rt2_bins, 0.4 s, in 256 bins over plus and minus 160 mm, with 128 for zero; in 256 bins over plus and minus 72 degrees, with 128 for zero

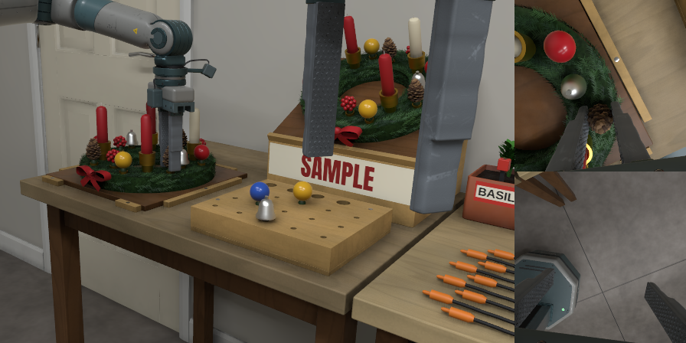R 456 -393 269, 0 0 -100, 0 -100 0, 128. L 503 386 68, 0 0 -100, 20 -98 0, 31. Base. Camera 244 -697 358, 38 89 -26, 92 -38 4

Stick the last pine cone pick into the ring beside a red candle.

0 128 128 128 128 128 128 0 128 128 131 128 128 128 167 128 128 128
